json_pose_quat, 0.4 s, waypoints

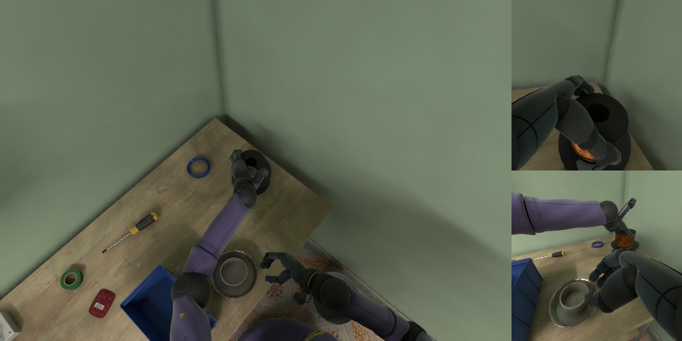R 396 95 167, -10 70 -71, 99 14 0, 18, tips 17 23 106, 26 57 106, 7 57 106. L 760 116 135, 48 -52 -70, -73 -68 0, 83, tips 17 14 102, 26 -103 98, 7 -103 98. Camera 270 166 1049, 45 -6 -89, -7 -100 3
{"right": {"position": [0.396, 0.095, 0.167], "rotation": [0.288, -0.607, -0.697, -0.251], "gripper": 0.018, "thumb": [0.017, 0.023, 0.106], "index": [0.026, 0.057, 0.106], "middle": [0.007, 0.057, 0.106]}, "left": {"position": [0.760, 0.116, 0.135], "rotation": [0.155, 0.846, -0.369, 0.353], "gripper": 0.083, "thumb": [0.017, 0.014, 0.102], "index": [0.026, -0.103, 0.098], "middle": [0.007, -0.103, 0.098]}}

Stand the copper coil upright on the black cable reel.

{"right": {"position": [0.397, 0.095, 0.167], "thumb": [0.017, 0.024, 0.106], "index": [0.026, 0.058, 0.106], "middle": [0.007, 0.058, 0.106]}, "left": {"position": [0.758, 0.116, 0.132], "rotation": [0.154, 0.847, -0.370, 0.351], "thumb": [0.016, 0.030, 0.090], "index": [0.026, -0.112, 0.092], "middle": [0.007, -0.113, 0.092]}}
